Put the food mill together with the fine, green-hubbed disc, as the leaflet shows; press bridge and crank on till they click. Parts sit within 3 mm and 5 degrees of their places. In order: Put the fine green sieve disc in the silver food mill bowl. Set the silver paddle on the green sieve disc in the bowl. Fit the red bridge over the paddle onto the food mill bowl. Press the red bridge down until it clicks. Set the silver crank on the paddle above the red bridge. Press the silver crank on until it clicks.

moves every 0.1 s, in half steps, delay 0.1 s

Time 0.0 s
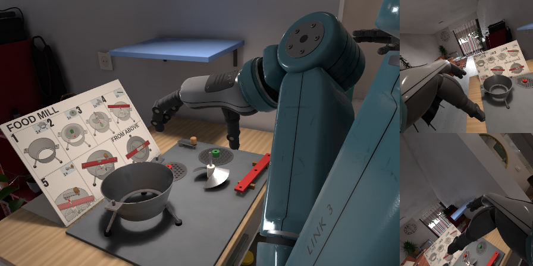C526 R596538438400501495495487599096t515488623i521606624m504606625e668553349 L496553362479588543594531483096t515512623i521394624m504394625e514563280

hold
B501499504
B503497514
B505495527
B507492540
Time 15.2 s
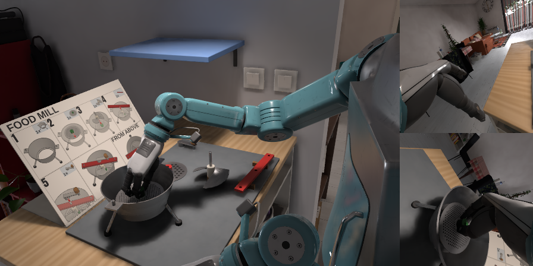C526 R456616412474596514451499413016t515529624i521559626m504561625e544587443 L481610328463590522589527538096t515512623i521394624m504394625e545616272

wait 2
R500500500
R500506500499500502500
R502510501498500501500
R502510501
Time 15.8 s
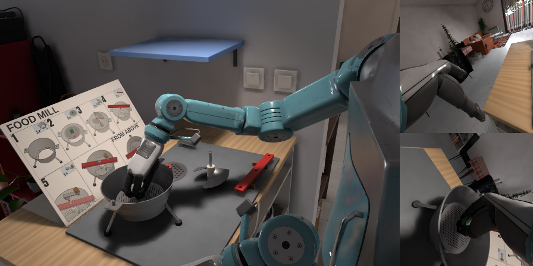C526 R456616412474596514451499413016t515529624i521559626m504561625e545588443 L481610328463590522589527538096t515512623i521394624m504394625e545616272

R500510500
R501512498
R500512500
R500510500
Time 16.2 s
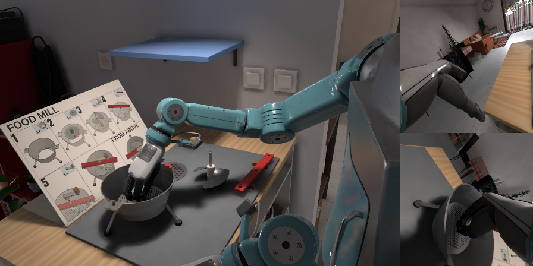C526 R456619412474596513451498413016t515529624i521559626m504561625e545589443 L481610328463590522589527538096t515512623i521394624m504394625e545616272

R500510500
R501508498
R500506500
R500502500
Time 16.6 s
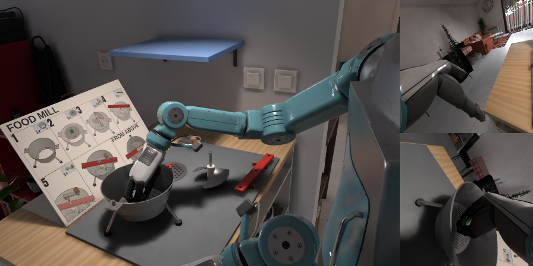C526 R456621412474596513451498413016t515529624i521559626m504561625e546590442 L481610328463590522589527538096t515512623i521394624m504394625e545616272

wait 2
Rt502513496i500491497m500496498
R500498500t500502500i500498500m500499500
Rt500499500i500501500m500501500
Rt500499500i499502500m500502500
R500496500t500499500m500502500
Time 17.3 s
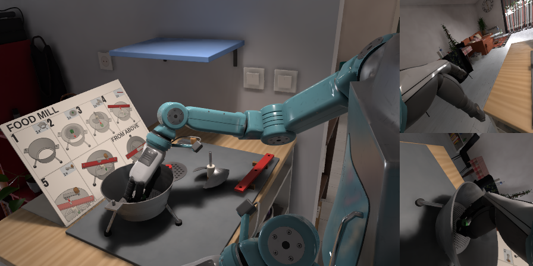C526 R456621412474596513451498413019t515527625i521560627m504562625e546590442 L481610328463590522589527538096t515512623i521394624m504394625e545616272

R502490501t500498500i500502500m500503500
R509470505501500502500t500493499i500509499m500507500
R518448510t500489500i500515499m500512500
R530432517503502505500t500486500i500518499m500516500
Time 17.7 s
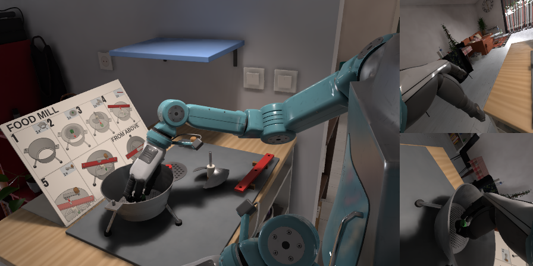C526 R458617413473595513451498413029t515523624i521566626m504567625e547588444 L481610328463590522589527538096t515512623i521394624m504394625e545616272

R543426525505504506500t500491500e526490533
R557432532504504507500t500496500
R568444539504502507500
R580466547506502508500
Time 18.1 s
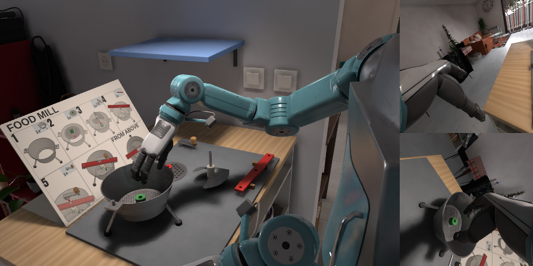C526 R466603417469594516449498414054t515512625i521581625m504581625e552587450 L481610328463590522589527538096t515512623i521394624m504394625e545616272

R587488551504504507500
R593508553504504507500
R594520555504504507500
R595528553506504508500
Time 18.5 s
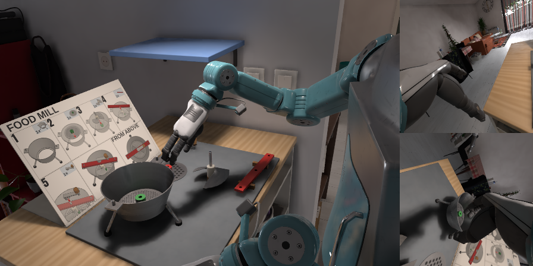C526 R484599428464591520447498415054t515512625i521581625m504582625e572585461 L481610328463590522589527538096t515512623i521394624m504394625e545616272

R589530552507502506500
R579528544505502506500
R566524538503502505500
R550520528503502503500
